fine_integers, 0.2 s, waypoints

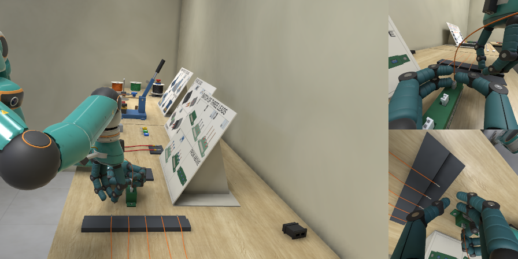R 421 -112 50, 9 7 -99, -65 76 -1, 11, tips 0 -15 145, 12 14 146, -12 13 146. L 479 -39 55, 39 -92 -1, -92 -39 -3, 2, tips 0 11 129, 12 -9 130, -12 -8 130. Base. Camera 421 -1020 435, 21 95 -22, 98 -19 9
42067,-11204,5037,-10417,28465,517,1099,0,-1451,14524,1152,1399,14602,-1151,1316,14635,47863,-3879,5455,14979,-10217,15109,189,0,1057,12901,1152,-875,13012,-1151,-810,12969,0,0,0

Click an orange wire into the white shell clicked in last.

42552,-13947,5037,-10896,29373,35,1099,0,-1385,14503,1151,1370,14616,-1152,1273,14644,47863,-3879,5455,15413,-10648,14853,1405,0,1540,13005,1151,-1397,13101,-1151,-1710,13069,-69,-45,1
